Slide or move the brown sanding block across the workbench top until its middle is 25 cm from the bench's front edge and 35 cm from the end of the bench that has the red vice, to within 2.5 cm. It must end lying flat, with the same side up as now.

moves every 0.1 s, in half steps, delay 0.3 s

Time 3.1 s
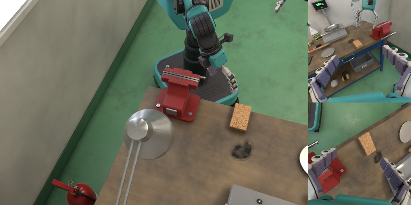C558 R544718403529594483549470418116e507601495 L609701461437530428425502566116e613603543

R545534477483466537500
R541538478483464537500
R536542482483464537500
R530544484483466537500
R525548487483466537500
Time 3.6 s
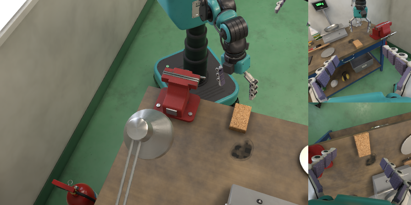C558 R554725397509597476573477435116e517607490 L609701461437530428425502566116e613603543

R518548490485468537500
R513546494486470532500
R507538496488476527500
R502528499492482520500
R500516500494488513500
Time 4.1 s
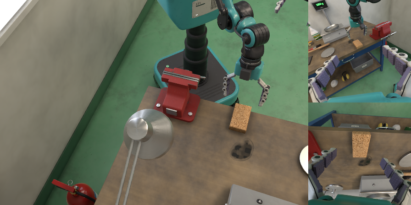C558 R559735394492594466589491456116e526614486 L609701461437530428425502566116e613603543

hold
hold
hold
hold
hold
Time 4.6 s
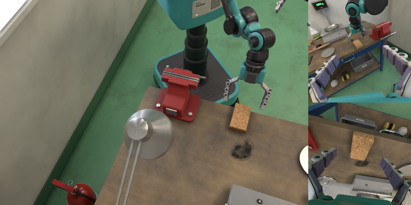C558 R560740393486591460594500466116e529617485 L609701461437530428425502566116e613603543

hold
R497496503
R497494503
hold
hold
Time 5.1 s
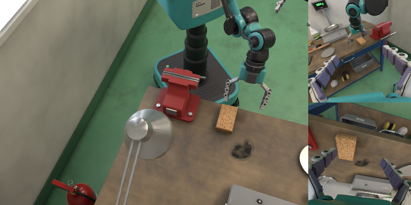C558 R560740393486591460594500466116e529617485 L609701461437530428425502566116e613603543

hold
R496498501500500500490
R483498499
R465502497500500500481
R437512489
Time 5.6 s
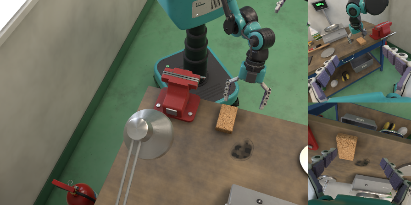C558 R560739394486591460594500466116e529617485 L609701461437530428425502566116e613603543

R416528482502498499486
R422546474
R441560469
R468556473
R485546480
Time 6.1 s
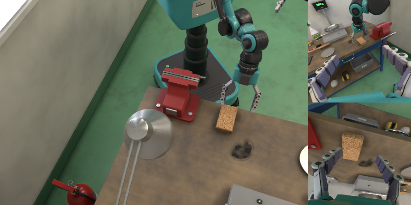C558 R551742392486591461594500466093e525618482 L609701461437530428425502566116e613603543

R492526490
hold
hold
R498498501
hold
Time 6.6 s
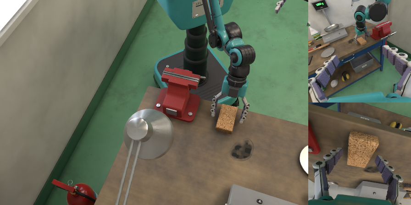C558 R546752387486591461594500467093e525624476 L609701461437530428425502566116e613603543

hold
R500498500500500500460
R499496503500500500460
R499496503500500500460
R499496503
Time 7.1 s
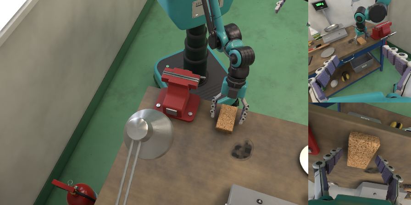C558 R545752387486591461594500467093e525625476 L609701461437530428425502566116e613603543

R499498503498500501460
R498498501498500501490
R496498493500500500490
R492496482500500500490
R481496456
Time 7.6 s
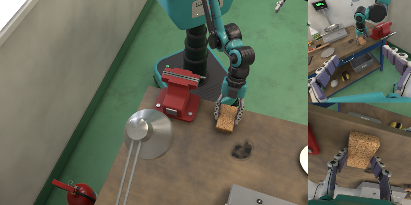C558 R546752387486591461594500467061e525625476 L609701461437530428425502566116e613603543

R467494427
R456494399
R447496379
R442496370
R441498368
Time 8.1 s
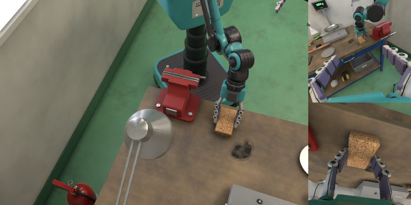C558 R542751378486591461594501467060e522628473 L609701461437530428425502566116e613603543

R444496375
R451496392
R461498414
R471500438
R483500461
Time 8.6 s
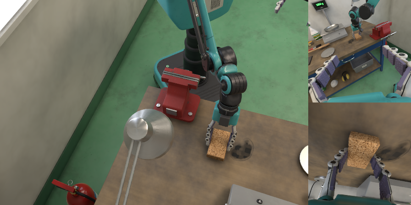C558 R532751354486591462594501467060e516641464 L609701461437530428425502566116e613603543

hold
hold
hold
hold
hold
